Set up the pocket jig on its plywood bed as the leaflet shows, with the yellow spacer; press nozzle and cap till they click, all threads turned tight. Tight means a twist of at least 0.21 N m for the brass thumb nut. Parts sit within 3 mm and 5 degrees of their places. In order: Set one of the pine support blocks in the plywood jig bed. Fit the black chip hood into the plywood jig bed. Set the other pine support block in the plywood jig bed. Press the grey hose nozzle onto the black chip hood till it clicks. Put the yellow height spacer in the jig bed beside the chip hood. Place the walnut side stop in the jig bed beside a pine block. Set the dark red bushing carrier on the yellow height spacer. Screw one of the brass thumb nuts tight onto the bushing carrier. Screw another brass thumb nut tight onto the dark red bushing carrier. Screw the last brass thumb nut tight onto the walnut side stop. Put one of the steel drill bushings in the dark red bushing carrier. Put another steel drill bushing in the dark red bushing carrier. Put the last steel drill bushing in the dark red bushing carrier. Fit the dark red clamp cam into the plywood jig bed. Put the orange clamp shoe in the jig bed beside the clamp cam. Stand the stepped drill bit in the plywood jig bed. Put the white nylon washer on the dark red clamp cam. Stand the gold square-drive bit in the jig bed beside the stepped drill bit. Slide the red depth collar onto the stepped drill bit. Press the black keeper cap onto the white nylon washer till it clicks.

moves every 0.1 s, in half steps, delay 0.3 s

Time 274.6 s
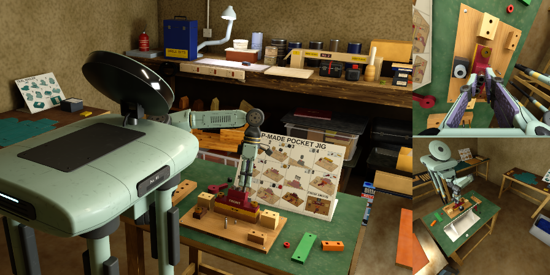C521 R541670581488596475478473406016e459624601

R498510499
R497518497
R497522497
R497520497
R499512497
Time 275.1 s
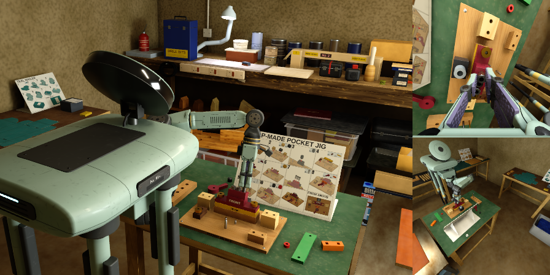C521 R541671580488596475478473406016e459625601

R500504500
hold
hold
R500504500500500500510
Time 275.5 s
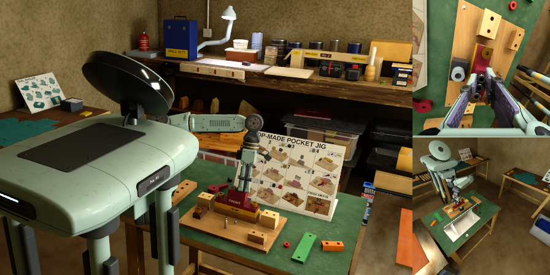C521 R541674580488596475478473406016e459626602

R500504500500500500507
hold
R500500500
R501484503
R504462511
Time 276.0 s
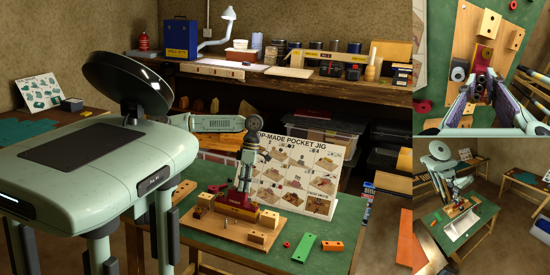C521 R541675580488596475478473406023e459626602

R494458533504492502539
R472478562510478502500
R456498585513468501500
R450510594514464502500e439488489
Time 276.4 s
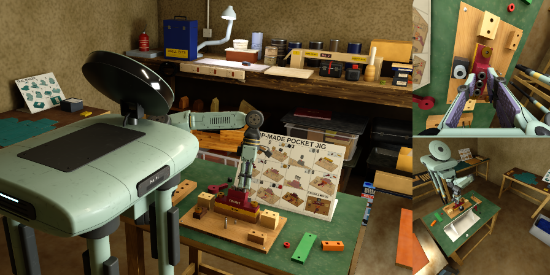C521 R540668584488596476482474405026e459623601

R450514594514464502500e447488487
R451514592514464502500
R447514595513464501500
R451514592513466499500e460516497
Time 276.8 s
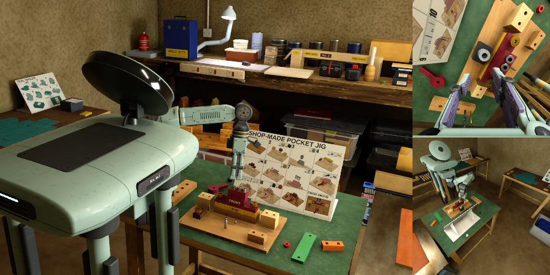C521 R529670604492598484509484402058e447621599

R451524592513464499500e461532505
R455540581513464499500e463532504
R463562569514464498500
R474580548512466497500
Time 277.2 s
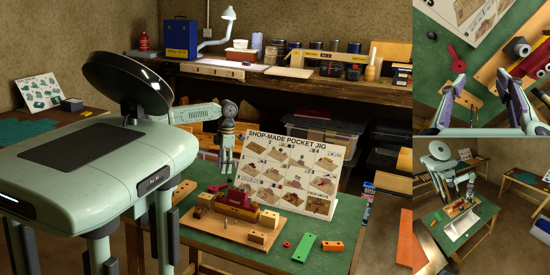C521 R518674624496600491535493407063e438624598

R485584528510470498500
R495572511508478497500
R499546502505488498500
hold
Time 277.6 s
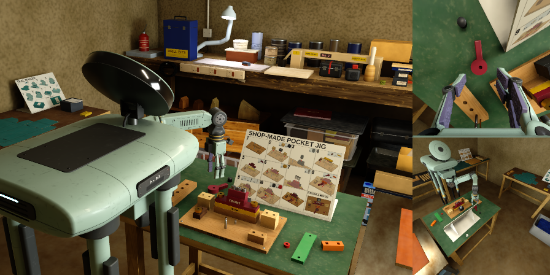C521 R513689633499600498554499416063e431631598

hold
R500500500
hold
R501508498
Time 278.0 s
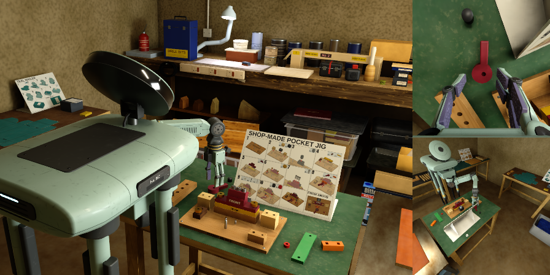C521 R513695633500600500559500419063e430633599

R500520496500502500500
R500530496
R499534497
R500530500
R500522500
